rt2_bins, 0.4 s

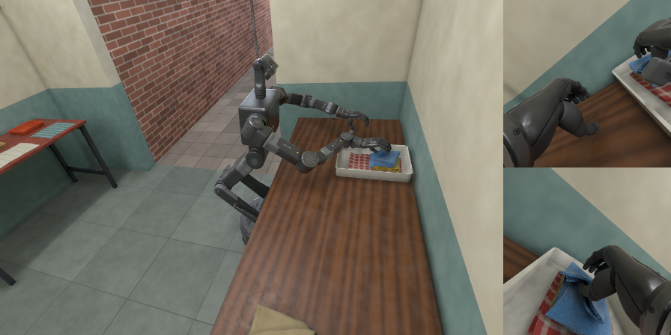R 698 28 76, 68 3 -74, 74 -1 68, 32, tips 15 24 124, 21 70 125, 4 72 125, -13 69 122, -28 71 109. L 572 230 113, 50 -5 -87, -87 0 -50, 59, tips 15 -10 125, 21 -84 126, 4 -84 126, -13 -84 122, -27 -86 109. Base. Camera 499 -1392 986, -32 75 -58, 94 30 -13

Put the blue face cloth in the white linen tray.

0 125 128 127 128 126 129 192 128 130 128 128 125 128 129 125 128 128 123 128 128 123 128 128 128 128 128 128 128 98 128 128 128 128 128 128 128 128 128 128 128 128 128 128 128 128 128 128
